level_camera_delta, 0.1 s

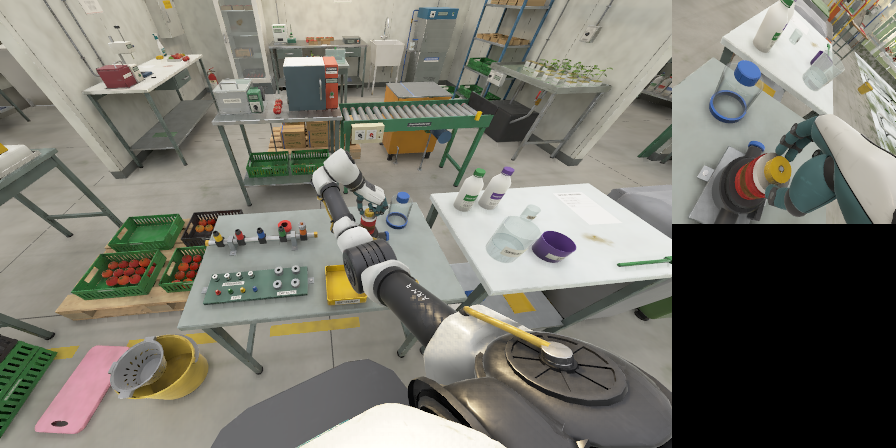R 118 537 577, 0 100 0, 100 0 2, 37, tips 15 21 125, 24 73 125, 6 73 125, -10 41 66, -22 39 60. Base. Head -22 46. Camera 685, 0 72 69, 100 0 0

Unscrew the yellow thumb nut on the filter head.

R501500500500499500490t500506500i500496500m500495500r500500499l500500500 B500500500
